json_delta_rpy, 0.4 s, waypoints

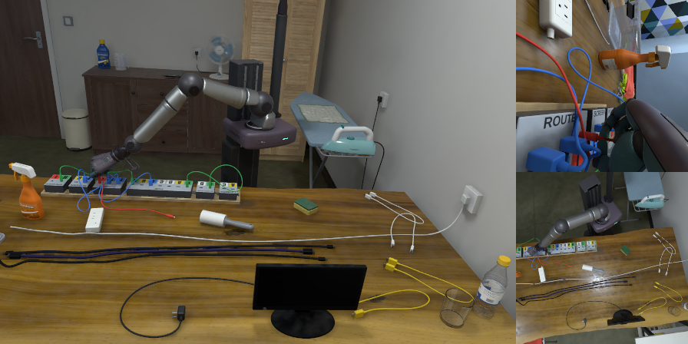R -120 -704 834, -64 -19 -74, 29 -96 0, 0, tips 17 38 105, 19 53 108, 6 45 62, -10 42 56, -22 41 51. Base. Camera 1536 -928 1647, -76 48 -43, 51 86 7

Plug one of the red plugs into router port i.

{"arm": {"position": {"x": 5.0, "y": 1.2, "z": 10.6}, "rotation": {"roll": 0.8, "pitch": -0.2, "yaw": 0.1}, "thumb": {"thumb_x": 0.5, "thumb_y": -4.5, "thumb_z": 1.1}, "index": {"index_x": -0.7, "index_y": 6.0, "index_z": -1.0}, "middle": {"middle_x": 0.0, "middle_y": -1.6, "middle_z": 8.2}, "ring": {"ring_x": 0.1, "ring_y": -1.8, "ring_z": 6.1}, "little": {"little_x": 1.0, "little_y": -2.0, "little_z": 5.0}}, "base": {"forward": 0.1, "left": 0.1, "turn_left": 0.0}}
